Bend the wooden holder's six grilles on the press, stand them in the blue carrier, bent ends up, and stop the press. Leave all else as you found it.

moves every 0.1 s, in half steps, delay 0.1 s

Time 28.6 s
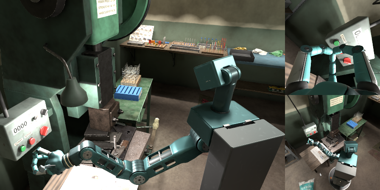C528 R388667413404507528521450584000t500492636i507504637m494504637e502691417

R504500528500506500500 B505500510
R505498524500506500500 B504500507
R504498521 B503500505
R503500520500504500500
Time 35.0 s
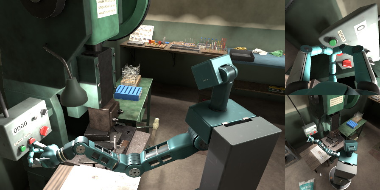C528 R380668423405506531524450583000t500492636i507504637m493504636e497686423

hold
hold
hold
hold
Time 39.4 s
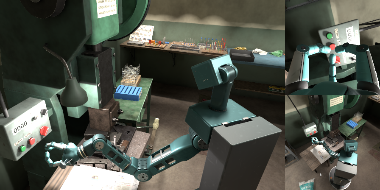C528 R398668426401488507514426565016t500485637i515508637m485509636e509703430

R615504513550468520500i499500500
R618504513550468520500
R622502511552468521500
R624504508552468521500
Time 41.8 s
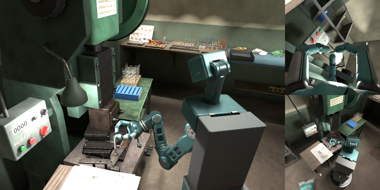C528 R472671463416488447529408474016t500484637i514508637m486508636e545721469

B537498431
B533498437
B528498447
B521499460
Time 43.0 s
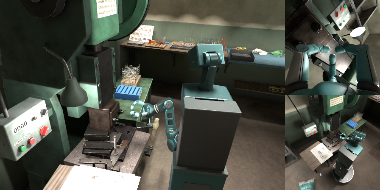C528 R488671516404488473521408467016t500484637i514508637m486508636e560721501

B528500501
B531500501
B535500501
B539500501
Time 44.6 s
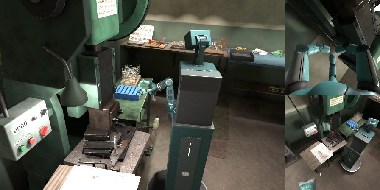C528 R497671599405488472521408467016t500484637i514508637m486508636e569721583

B573500501
B573500501
B574500501
B575500500
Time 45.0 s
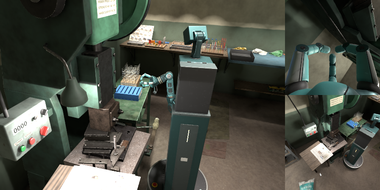C528 R501671630405488472521408467016t500484637i514508637m486508636e573721615

B576500501
B576500501
B575500501
B574500500
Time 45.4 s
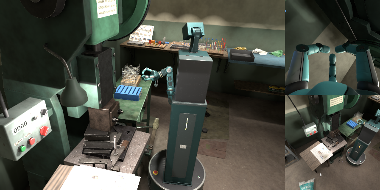C528 R505671663405488472521408467016t500484637i514508637m486508636e577721648

B574500500
B573500501
B571500501
B570500501
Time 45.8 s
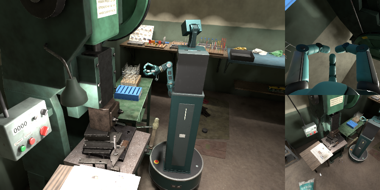C528 R508671695405488472521408467016t500484637i514508637m486508636e580721680

B568500500
B566500500
B564500500
B562500501
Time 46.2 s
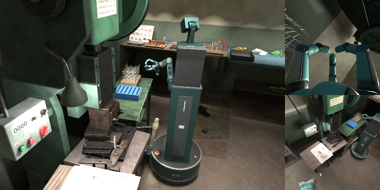C528 R512671725405488472521408467016t500484637i514508637m486508636e584721710

B559500501
B556500501
B553500500
B550500500
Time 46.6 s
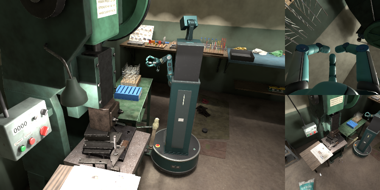C528 R515671751405488472521408467016t500484637i514508637m486508636e586721736

B547500500
B543500501
B539500501
B536500500
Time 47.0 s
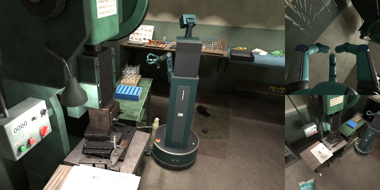C528 R517671771405488471521408468016t500484637i514508637m486508636e589721756

B533500502
B529500503
B524500501
B519500499
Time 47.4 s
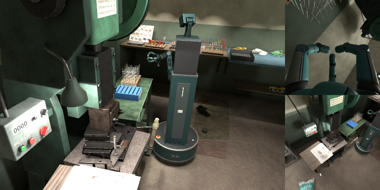C528 R518671785405488471521408468016t500484637i514508637m486508636e590721770

B514500499
B509500499
B505500499
hold
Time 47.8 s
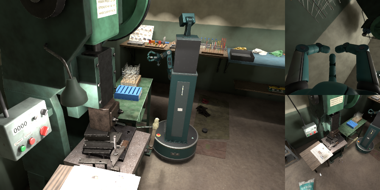C528 R519671791405488471521408468016t500484637i514508637m486508636e591721777

hold
B500500500
hold
R497502500503498500500
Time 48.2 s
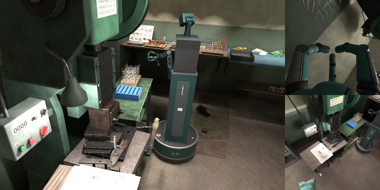C528 R519671792405488471521408467016t500484637i514508637m486508636e591721778

R489504502507492500500
R479506502514482501500
R464512501524470498500
R452516501533460500500
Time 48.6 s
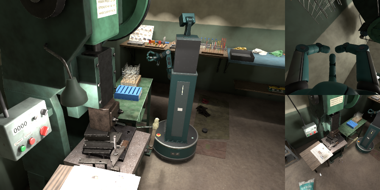C528 R517672792406490466523409465016t500484637i514508637m486508636e589720779

R444520501537456500500
R444522498540454500500
R445522497540454503500
R445522497540454503500
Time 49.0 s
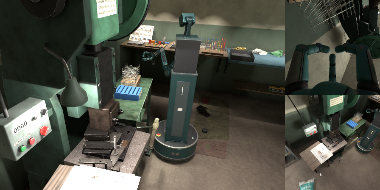C528 R506677791424504435538421451016t500484637i514508637m486508636e579713787

R446522495540452503500
R448522496539452504500
R449524495538454506500
R452524494538456506500
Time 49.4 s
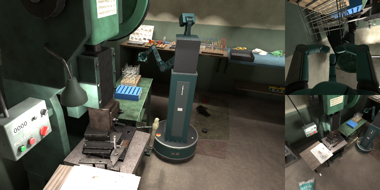C528 R494682790451525416559438448016t500484637i514508637m486508636e566701793

R456522492535458506500
R463518492531464506500
R475512496522474504500
R487506498513486502500
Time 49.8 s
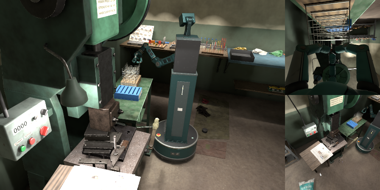C528 R485687788478545414577453456016t500484637i514508637m486508636e553689794

hold
R500502500
R500500500500500500500
R500500500
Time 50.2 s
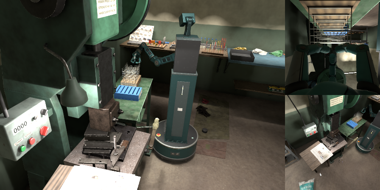C528 R484689788483550415580457458016t500484637i514508637m486508636e551686793

hold
hold
hold
hold
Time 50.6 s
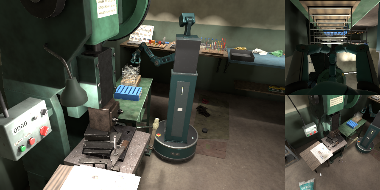C528 R484689788483550415580457459016t500484637i514508637m486508636e551686793

hold
hold
hold
hold
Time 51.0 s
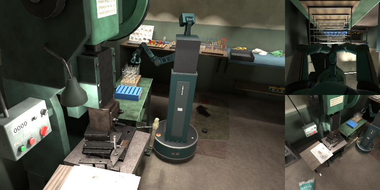C528 R484689788483550415580457459016t500484637i514508637m486508636e551686793

hold
hold
hold
hold
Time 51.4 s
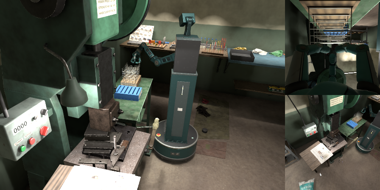C528 R484689788483550415580457459016t500484637i514508637m486508636e551686793

hold
hold
hold
hold
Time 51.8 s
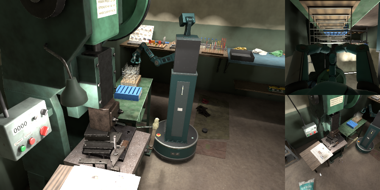C528 R484689788483550415580457459016t500484637i514508637m486508636e551686793

hold
hold
hold
hold
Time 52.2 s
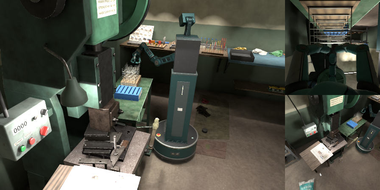C528 R484689788483550415580457459016t500484637i514508637m486508636e551686793

hold
hold
hold
hold
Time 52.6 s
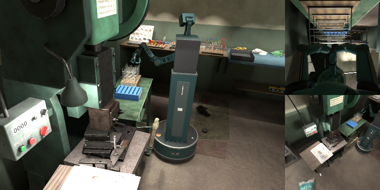C528 R484689788483550415580457459016t500484637i514508637m486508636e551686793

hold
hold
hold
hold
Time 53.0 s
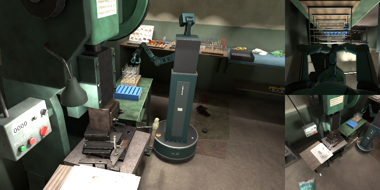C528 R484689788483550415580457459016t500484637i514508637m486508636e551686793

hold
hold
hold
hold
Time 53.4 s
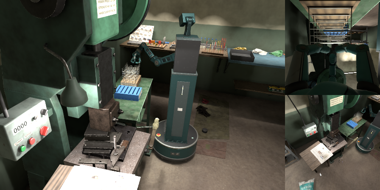C528 R484689788483550415580457459016t500484637i514508637m486508636e551686793

hold
hold
hold
hold
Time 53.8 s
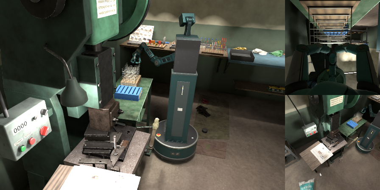C528 R484689788483550415580457459016t500484637i514508637m486508636e551686793

hold
hold
hold
hold
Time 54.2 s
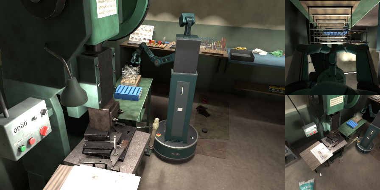C528 R484689788483550415580457459016t500484637i514508637m486508636e551686793

hold
hold
hold
hold
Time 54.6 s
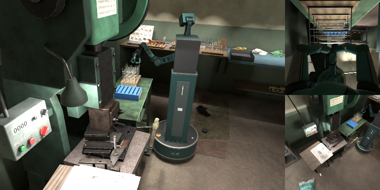C528 R484689788483550415580457459016t500484637i514508637m486508636e551686793

R496508492
R492516484
R489524474
R487526468
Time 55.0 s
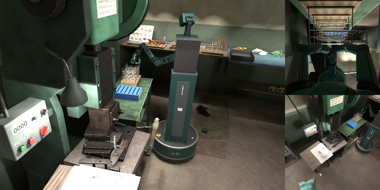C528 R483690786483550415580457459016t500484637i514508637m486508636e551687792

R490522470
R494516478
R496510485
R498506489
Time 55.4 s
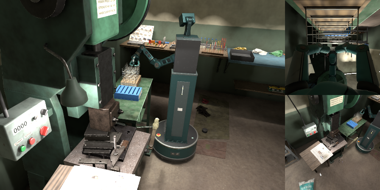C528 R481695780483550415580457459016t500484637i514508637m486508636e551691788

hold
hold
R500500500
hold
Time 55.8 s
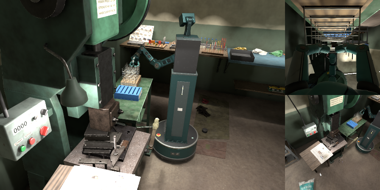C528 R480696779483550415580457459016t500484637i514508637m486508636e551692787

hold
hold
hold
hold
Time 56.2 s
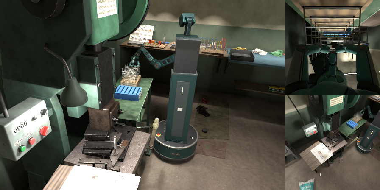C528 R480696779483550415580457459016t500484637i514508637m486508636e551692787

hold
hold
hold
Rt500503500i497498500m503498500
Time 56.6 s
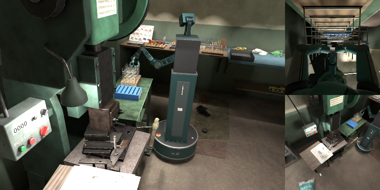C528 R480696779483550415580457459016t500484637i514508637m486508636e551692787

Rt500505500i495497500m504498500
Rt500505500m504497500
Rt500505500i495497499m504497500
Rt500505500i495497499m504497500
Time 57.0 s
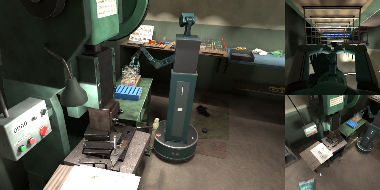C528 R480696779483550415580457459008t500488637i510506637m489506637e551692787

Rt500505500i495497500m504497500
Rt500500499i499500499m501499499
Rt500502497i497498496m504498496
R500498500i496498496m505497496
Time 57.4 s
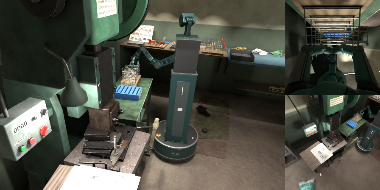C528 R480696779483550415580457459001t500492637i507504638m491505638e551692787

R500490503t500503498i495497496m505497496
R500478503
R502462504
R503448510
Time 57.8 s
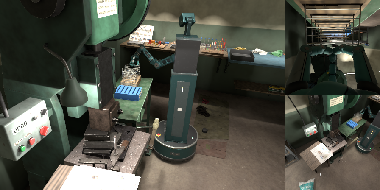C528 R480694779483550415580457459001t500492636i507504636m492505636e550691787

R506436519
R514434531500504500500
R529440552497512500500t500504497m506497496
R549450571493520502500i494497496m506496496
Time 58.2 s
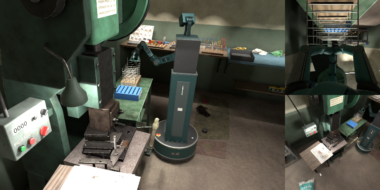C528 R482681783482550415579457457001t500492636i507504636m492505636e548684792

R574464588490530503500t500505497i493496495m507496495
R591476595489540504500m508496495
R600478597488544506500t500506496i492495494m508495494
R603480592488544506500
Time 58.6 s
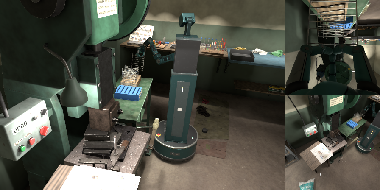C528 R496673801462544419569456443001t500492636i507504637m492505636e560686802

R606480589490544507500i491495493m509495493
R607482585491544506500
R606482579492542507500
R597484570492538507500
